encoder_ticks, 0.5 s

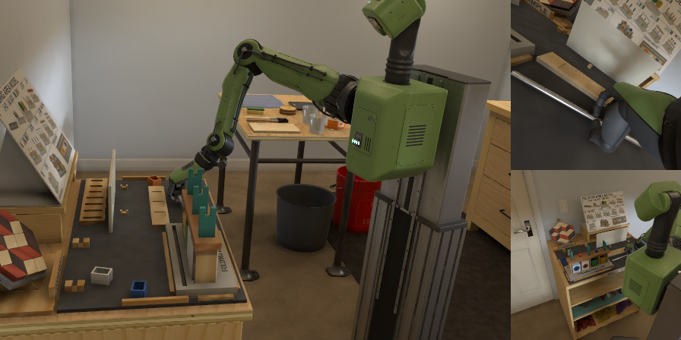R joints -56 115 113 -34 128, 446 -417 5, 5 -1 -100, 96 -27 5, 0, tips 18 37 105, 23 55 107, 6 43 67, -10 40 59. Torso joints 699. Base. Camera 1026 1044 701, -46 -82 -34, -88 47 8
1413,3362,3332,1664,3506,0,18,37,105,23,55,107,6,43,67,-10,40,59,699,0,0,2048

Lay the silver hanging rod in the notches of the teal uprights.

1413,3362,3333,1663,3505,0,20,47,100,21,45,102,6,44,63,-10,41,57,738,0,0,2048
